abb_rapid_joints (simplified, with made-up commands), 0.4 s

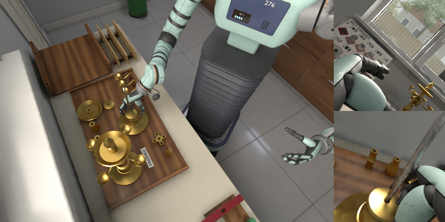R joints 20 19 -14 101 17 -95 107, 538 -254 90, 32 18 -93, 63 -78 7, 45, tips 13 0 101, 13 79 102, 5 36 62. L joints -2 74 -25 106 20 42 108, 415 292 249, 17 -98 9, -98 -18 -9, 81, tips 13 10 103, 18 -89 104, 3 -89 105. Torso joints 285. Camera 807 71 829, -43 -24 -87, -53 85 2
T_ROB_R: MoveAbsJ [20.2,18.5,-14.0,100.9,17.2,-94.6,107.0], v10, fine, tool0;
T_ROB_R: g_MoveTo 44.7;
T_ROB_R: Set_thumb [12.6,0.2,101.4];
T_ROB_R: Set_index [12.6,78.7,101.9];
T_ROB_R: Set_middle [5.0,36.5,62.4];
T_ROB_L: MoveAbsJ [-2.0,73.6,-25.0,106.2,19.8,42.3,107.5], v10, fine, tool0;
T_ROB_L: g_MoveTo 80.6;
T_ROB_L: Set_thumb [12.7,10.3,103.3];
T_ROB_L: Set_index [17.8,-89.0,104.3];
T_ROB_L: Set_middle [3.4,-89.5,105.3];
Set_torso [284.8];

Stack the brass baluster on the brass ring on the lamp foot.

T_ROB_R: MoveAbsJ [17.8,18.6,-11.6,106.9,19.7,-98.8,105.7], v80, fine, tool0;
T_ROB_R: g_MoveTo 44.8;
T_ROB_R: Set_thumb [12.7,0.1,101.4];
T_ROB_R: Set_index [12.9,78.6,102.3];
T_ROB_R: Set_middle [5.0,36.5,62.5];
